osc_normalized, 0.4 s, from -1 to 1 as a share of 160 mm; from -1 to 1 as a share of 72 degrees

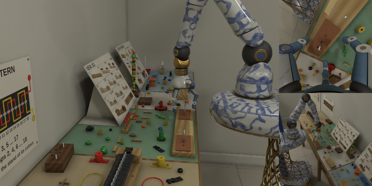R 350 -94 63, -3 0 -100, 100 5 -3, 97, tips 0 -56 146, 50 29 147, -49 28 147. Base. Camera 324 1244 503, 16 -95 -27, -99 -16 -1

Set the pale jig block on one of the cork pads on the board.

[-0.007, -0.292, 0.220, -0.008, -0.004, -0.320, -0.36, 0.000, 0.007, 0.000, 0.000, 0.000, 0.000, 0.000, 0.000, 0.000, 0.000, 0.000, 0.000]
